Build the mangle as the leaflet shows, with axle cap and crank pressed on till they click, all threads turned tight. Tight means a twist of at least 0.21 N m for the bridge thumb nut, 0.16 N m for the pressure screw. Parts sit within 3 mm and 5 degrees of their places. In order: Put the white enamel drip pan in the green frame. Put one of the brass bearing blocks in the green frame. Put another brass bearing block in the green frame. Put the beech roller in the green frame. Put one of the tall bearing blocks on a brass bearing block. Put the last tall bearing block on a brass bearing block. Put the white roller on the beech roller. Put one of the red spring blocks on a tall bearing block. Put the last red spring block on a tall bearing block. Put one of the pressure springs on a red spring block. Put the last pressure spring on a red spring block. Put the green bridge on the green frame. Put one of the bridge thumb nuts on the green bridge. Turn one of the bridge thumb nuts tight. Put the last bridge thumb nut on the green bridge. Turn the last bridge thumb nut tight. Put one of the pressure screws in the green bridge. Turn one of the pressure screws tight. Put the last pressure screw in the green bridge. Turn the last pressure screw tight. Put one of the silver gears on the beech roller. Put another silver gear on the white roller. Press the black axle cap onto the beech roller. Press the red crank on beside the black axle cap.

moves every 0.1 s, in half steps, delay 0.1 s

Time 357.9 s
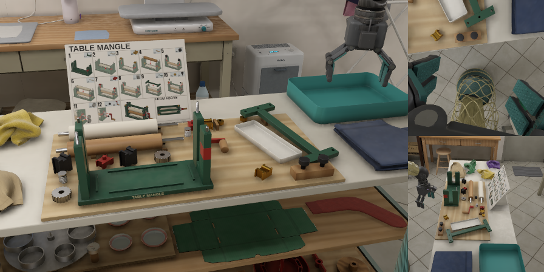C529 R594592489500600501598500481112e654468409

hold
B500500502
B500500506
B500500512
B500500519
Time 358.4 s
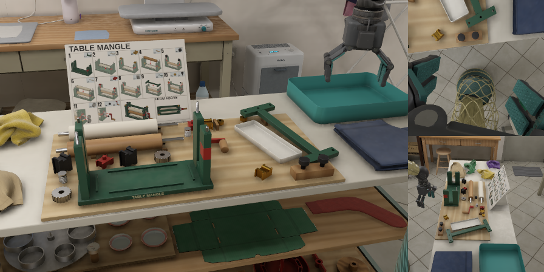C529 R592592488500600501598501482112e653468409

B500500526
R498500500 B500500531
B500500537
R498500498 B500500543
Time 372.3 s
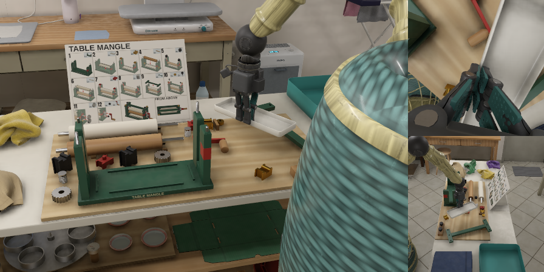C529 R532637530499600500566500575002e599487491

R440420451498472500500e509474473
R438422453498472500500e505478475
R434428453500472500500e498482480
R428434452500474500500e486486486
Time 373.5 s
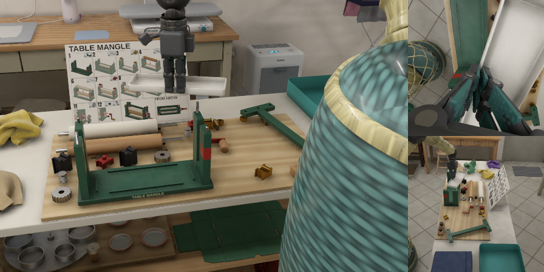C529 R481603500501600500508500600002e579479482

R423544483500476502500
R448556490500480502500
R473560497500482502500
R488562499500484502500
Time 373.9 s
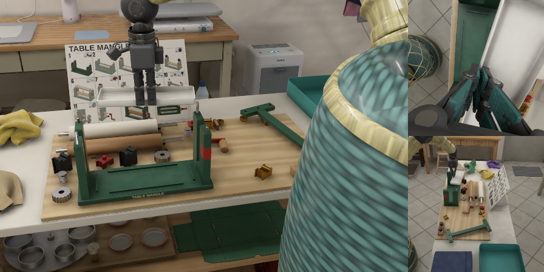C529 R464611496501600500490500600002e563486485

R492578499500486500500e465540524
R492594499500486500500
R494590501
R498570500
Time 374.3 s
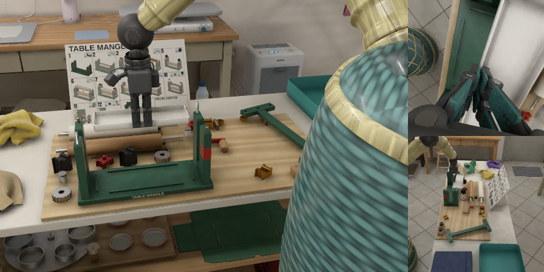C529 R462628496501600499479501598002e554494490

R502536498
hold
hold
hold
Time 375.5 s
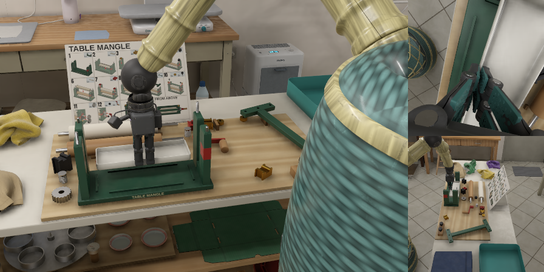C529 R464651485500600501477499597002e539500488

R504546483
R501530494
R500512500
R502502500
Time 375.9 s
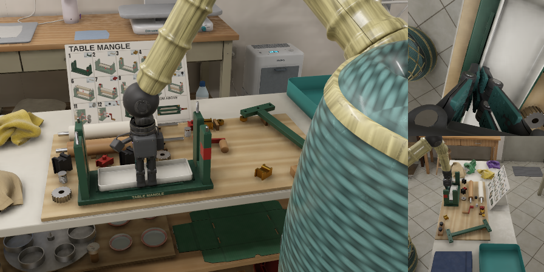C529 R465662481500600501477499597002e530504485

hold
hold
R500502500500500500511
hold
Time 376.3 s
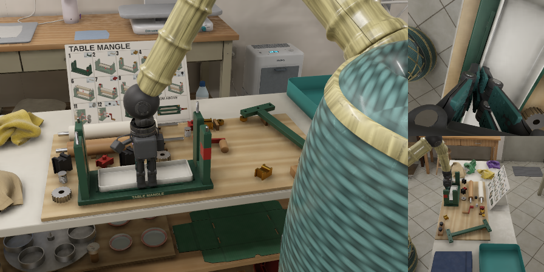C529 R465663481500600501477499597002e530504485

hold
hold
R500496500
R500478500
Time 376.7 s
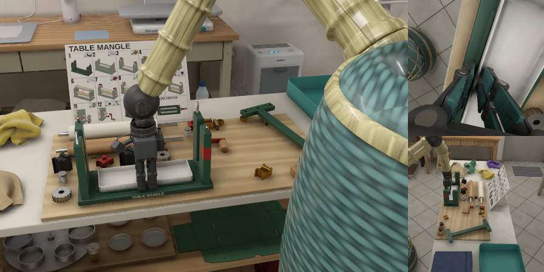C529 R465663481500600501477499597017e530504485

R502458500500506500500
R512438503500524500500e539456489
R525426507500542500504e548442480
R542416513502556500500e559430471
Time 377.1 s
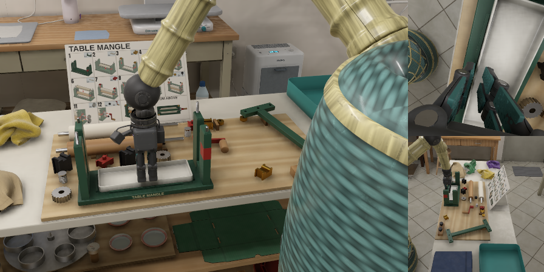C529 R466655481500600501485499599017e535499484

R554410518502564500511e568424464
R563410519500568500500
R567412520500570500507
R569414522500570500500
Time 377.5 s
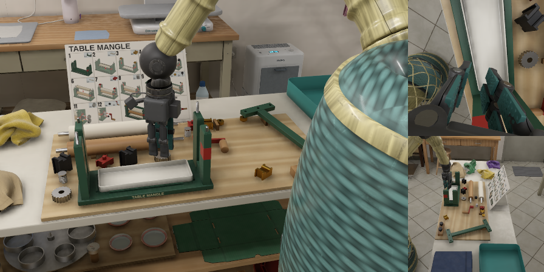C529 R475638484499600502524499597028e549482476

R573418521500568498507
R579428525500566498500e575446451
R582442526500564500503e569454453
R575466523500554498500e548468462
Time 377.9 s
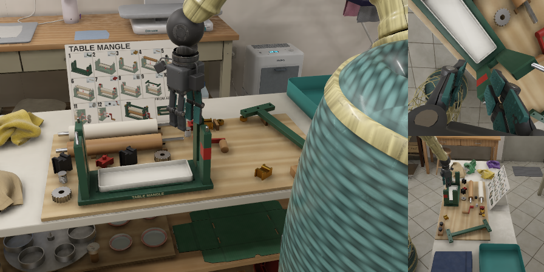C529 R493618490499600501573499568043e566468465

R563486521500544498500
R565504520500544498500
R571514524500548498500
R567522520502546498500
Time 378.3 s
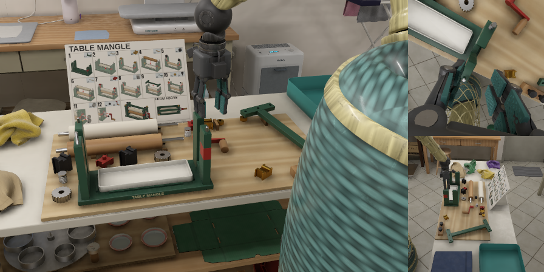C529 R507614494499600501591500540046e575463459

R556532517502542498500
R560548517500548500500
R571560522500558500500
R579566525500564500500e467522528
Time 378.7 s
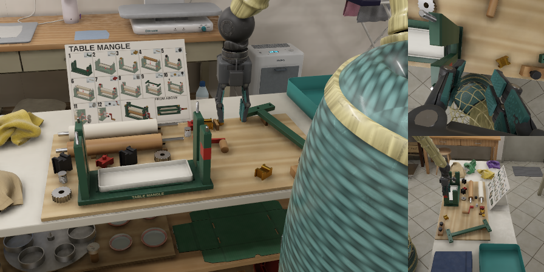C529 R523622499500600501600500501046e573463458

R581570525502566498500e470528536
R579570525502568498500e475534543
R575566523502564500500e481536547
R563554519500552500500
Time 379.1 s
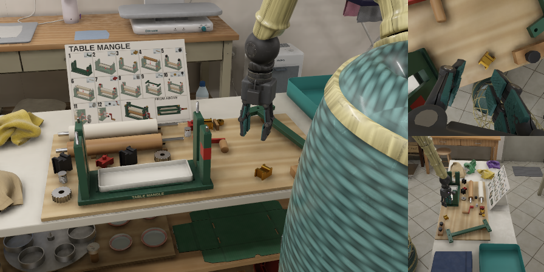C529 R540637505500600500588500452046e567469466

R548538512500538498500
R525520505502520498500
hold
hold
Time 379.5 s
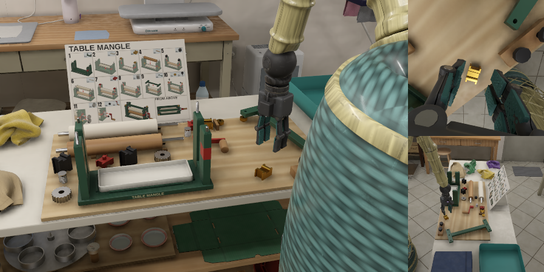C529 R551647508501600500570500429046e566475474

hold
R493512491
R484526484498498502500
R479540478
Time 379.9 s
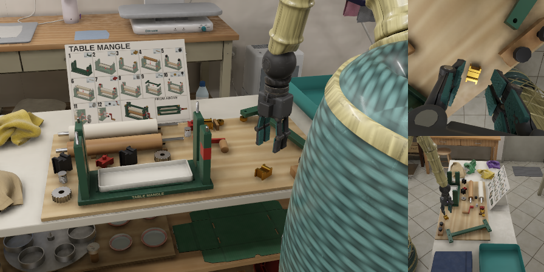C529 R551647508501600501570500429046e564475474

R482546480
R488550485
R493548493
R498540496500500502500
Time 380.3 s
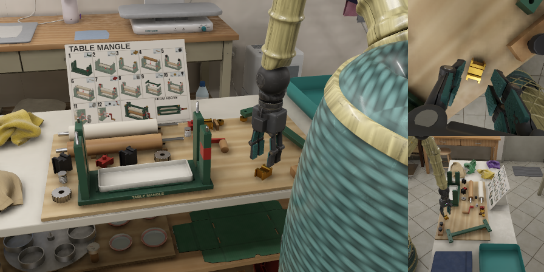C529 R546657503500600500571500429046e558482480

R500530498
R500516498
hold
hold
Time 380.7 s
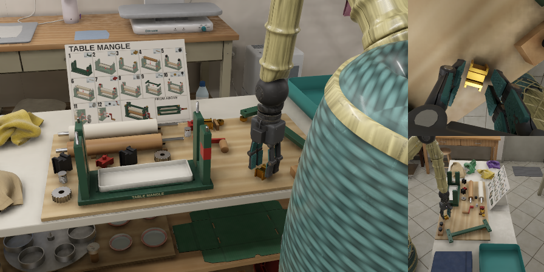C529 R546664503499600500571500429046e556488485

R500500500500500500478
R502500500
hold
hold
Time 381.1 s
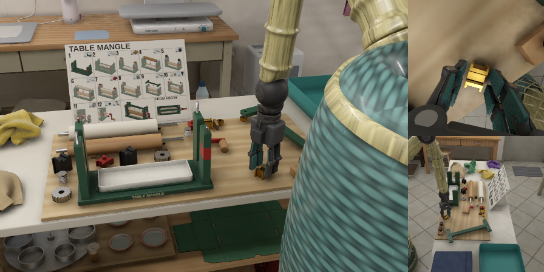C529 R546664503499600500571500429032e556488485

hold
hold
R498480498500496500500
R492458499500490500490
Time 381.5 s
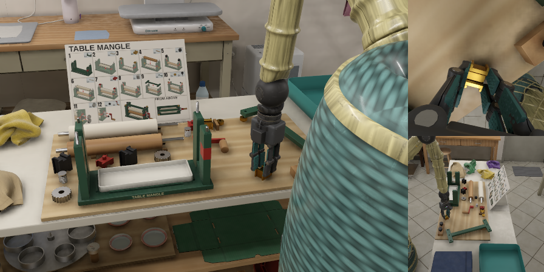C529 R546664503499600500571500430030e556488485

R477436497500480500500
R461422495500468500500
R447416494500462500500
R439416495500460500500e523448443
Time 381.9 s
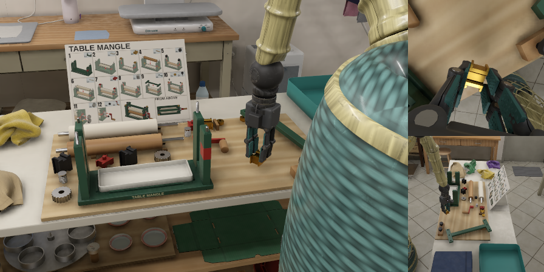C529 R541652503499600500581500441030e559478476

R435418496500458500500e528456450
R431420496500458500500e531464456
R429422496500458500500e532470464
R431422494498458500500e533474472
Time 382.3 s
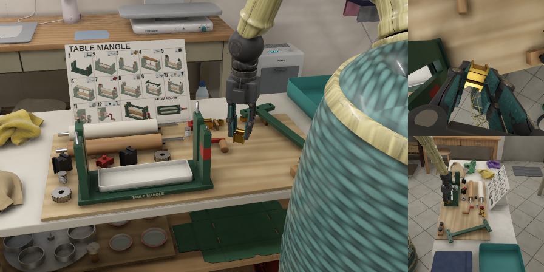C529 R526632501500600500596500473030e564468464

R431422494498460500500e534480478
R433426496498460502500
R443440497500466502500
R453456498500474500500
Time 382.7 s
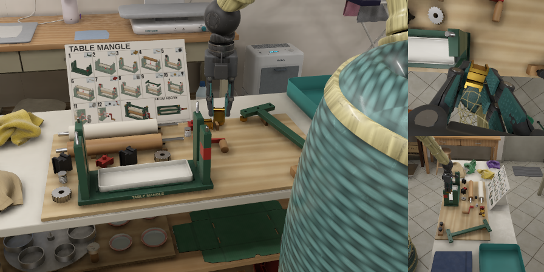C529 R511615501500600499600500503030e571463458

R457476495500480500500
R459494497500482500500
R475516497498484500500
R490530499498486502500
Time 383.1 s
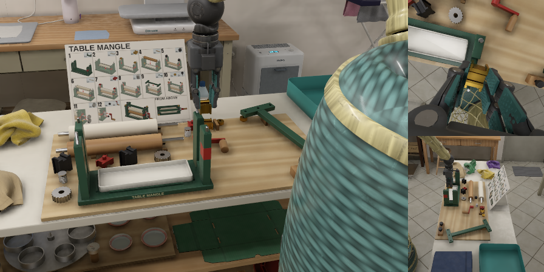C529 R502612500501600499598499519030e570464458

R498524500500492502500
hold
hold
hold
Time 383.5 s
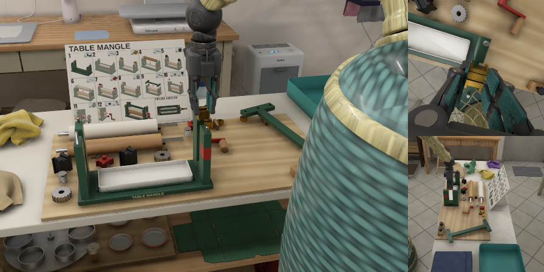C529 R502616500500600499597500523030e568466462

R500512498
R500528500502502502500
R500536498
R500538498500500500500
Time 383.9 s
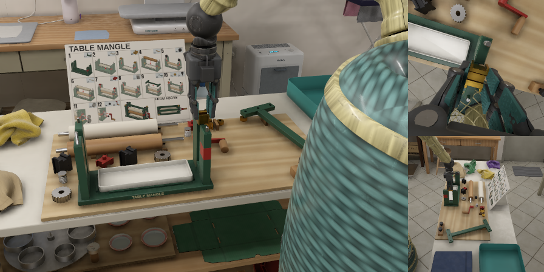C529 R501620500499600500597501523030e566467463

R502550498e469526526
R502566500e459534531
R500574498e451538532
R500574498e451540532
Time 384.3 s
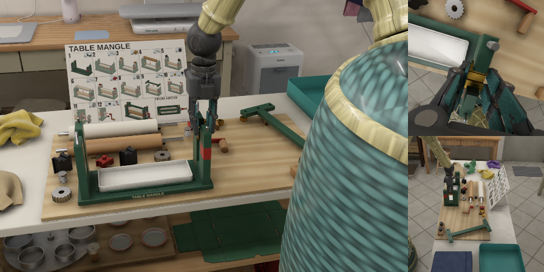C529 R502633500500600500597501523030e558472467

R500564498e455538526
R500554498e462534521
R500540498e474526515
R502526498e481518512
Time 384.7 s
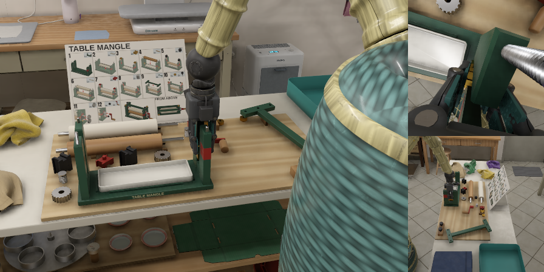C529 R501647500500600500597500523030e548480473

R502512498e493508507
Re498502502
hold
hold
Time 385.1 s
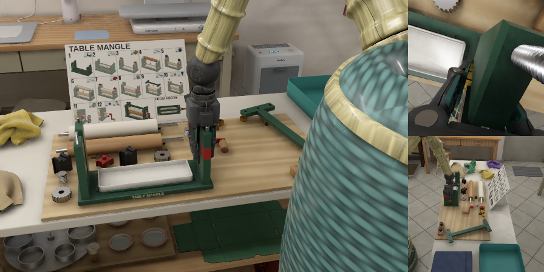C529 R502649500499600500597501523030e545482474

R500500498498500498510
R500500498498500500508
hold
hold
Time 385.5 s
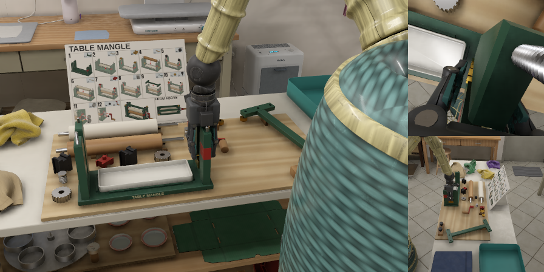C529 R501649500499600500597501523038e546482475

R500488500
R500464500
R500436500
R500414498e558452467
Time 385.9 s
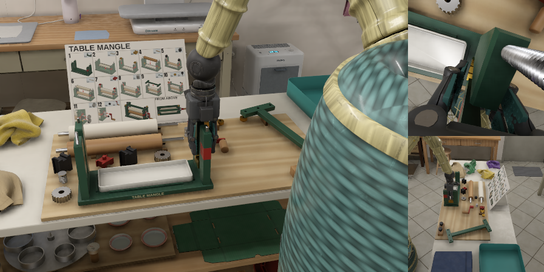C529 R501644500499600499597501523038e548480473

R500408498e562452464
R500416498e556460467
R498428504e549468474
R499436510e544476481
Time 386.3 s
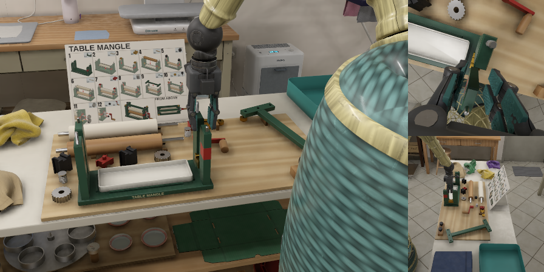C529 R502625500499600500597501523038e561470466

R500446520e539484491
R504458532e532494502
R505470544502508496500e512498503
R504476552503522492500
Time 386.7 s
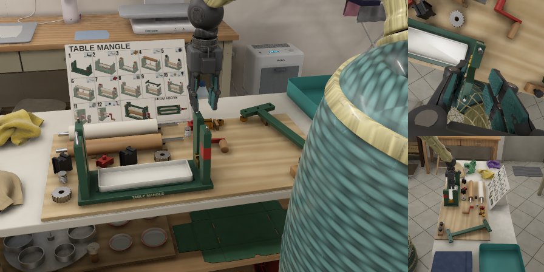C529 R502614505499600500598501522038e570467464

R504480552503532490500
R504484550503534490500
R506500554505534489507
R508520564507540487500
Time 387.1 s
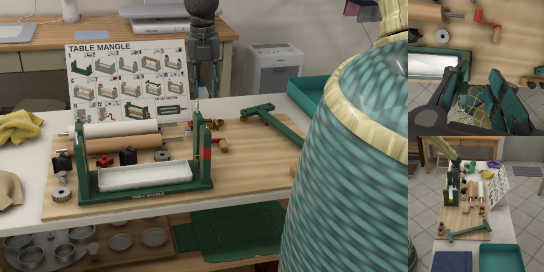C529 R503610517507600501600493499038e565467462

R509538571508548485515
R508550580512554484500e401550516
R510556585514558482522
R512558587516558482500
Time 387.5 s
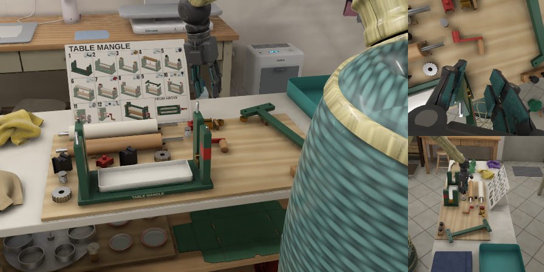C529 R505619533519598502591484462052e547474464

R510558587520558483500
R510558585522558483500
R510556585524558483500e406596523
R512558587526556483500e414604524
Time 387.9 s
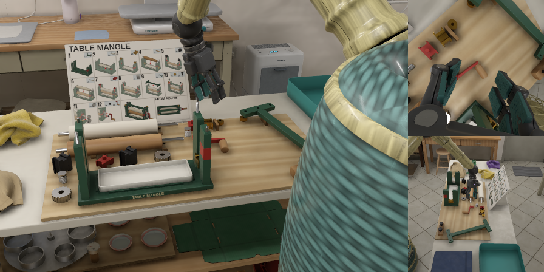C529 R508632552533594503563481424060e524492469

R512558587528554483500e422612525
R510558583530554484500
R509550573529546487500
R509538555523534489500
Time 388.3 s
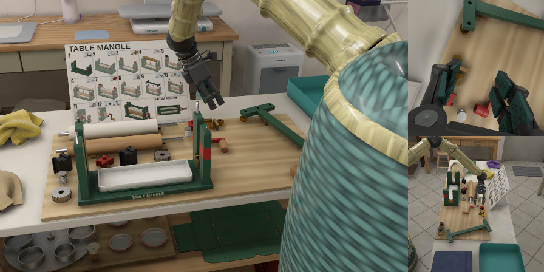C529 R510645571546589505524493403060e508516475

R506522536515522494500
hold
hold
R500498498
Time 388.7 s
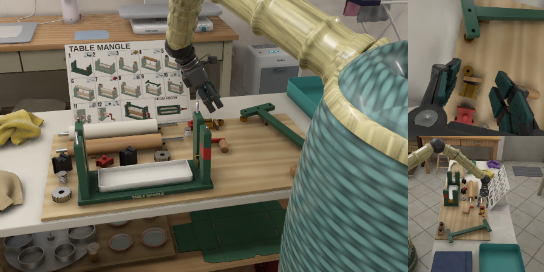C529 R511649577550586506511500401060e503528478

hold
R492512499
R477530497
R469546496500498500500
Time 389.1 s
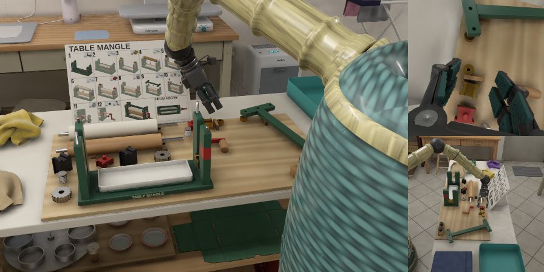C529 R510651577550587506511501401060e502529478

R473558497
R484560498
R494554499498500502500
R498536498
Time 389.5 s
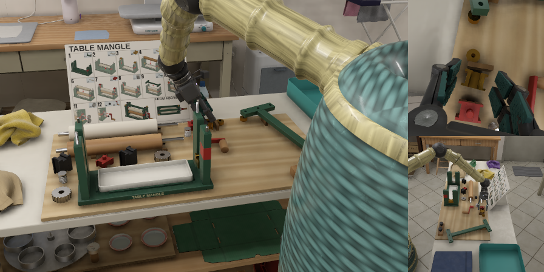C529 R505663577550586506512500401060e499539480

hold
hold
R500496500502500500478
hold
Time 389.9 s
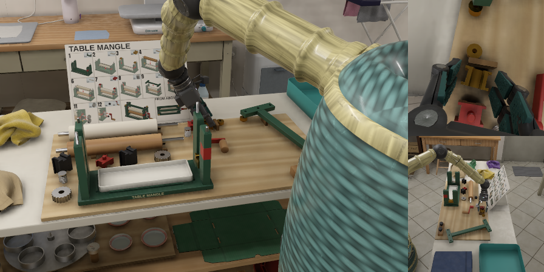C529 R505666577549587506512500401060e499542481

hold
R502500498
hold
hold
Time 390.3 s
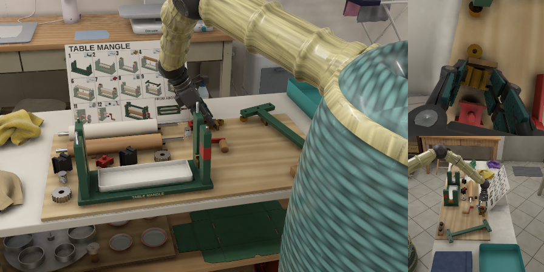C529 R505666577549587506512501401043e499542481

R500500500500500500490
hold
hold
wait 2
R500480500
